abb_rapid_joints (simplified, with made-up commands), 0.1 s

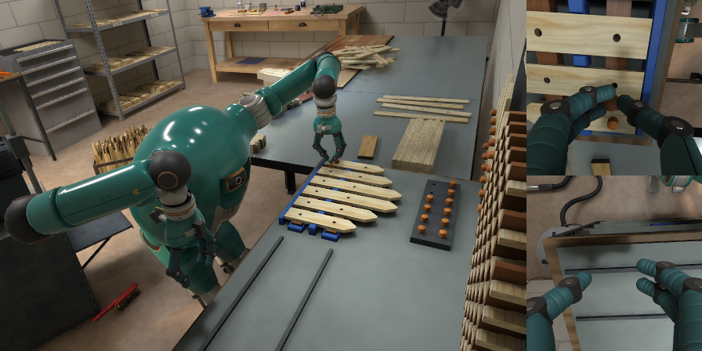R joints 130 123 -76 125 116 -104 -59, 333 -412 145, 0 0 -100, -4 100 0, 48, tips 0 -33 145, 12 32 147, -12 32 146. L joints 132 91 -79 135 -69 89 -106, 377 221 98, 6 1 -100, -100 -2 -6, 5, tips 0 11 145, 12 -7 145, -12 -15 147. Torso joints 350. Base. Camera 786 -820 691, -47 73 -50, 86 50 -9
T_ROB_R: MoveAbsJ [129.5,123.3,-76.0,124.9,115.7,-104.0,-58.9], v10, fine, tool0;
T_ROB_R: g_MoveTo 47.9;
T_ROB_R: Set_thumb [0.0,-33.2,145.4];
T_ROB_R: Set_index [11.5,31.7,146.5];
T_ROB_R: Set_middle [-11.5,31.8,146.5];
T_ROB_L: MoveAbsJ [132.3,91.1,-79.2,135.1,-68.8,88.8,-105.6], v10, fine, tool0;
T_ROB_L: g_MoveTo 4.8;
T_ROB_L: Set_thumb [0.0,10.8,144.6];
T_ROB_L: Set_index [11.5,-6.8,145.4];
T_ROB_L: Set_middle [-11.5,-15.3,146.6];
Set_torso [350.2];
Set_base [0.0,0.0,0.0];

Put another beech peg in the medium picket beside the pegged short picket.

T_ROB_R: g_MoveTo 47.7;
T_ROB_R: Set_thumb [0.0,-33.0,145.4];
T_ROB_R: Set_index [11.5,31.0,146.5];
T_ROB_R: Set_middle [-11.5,31.7,146.5];
T_ROB_L: MoveAbsJ [131.3,90.8,-79.5,135.7,-69.8,87.9,-105.0], v40, fine, tool0;
T_ROB_L: g_MoveTo 0.0;
T_ROB_L: Set_thumb [0.0,-0.1,139.6];
T_ROB_L: Set_index [11.5,-5.0,144.8];
T_ROB_L: Set_middle [-11.5,-0.9,140.7];
Set_base [0.0,0.1,0.0];
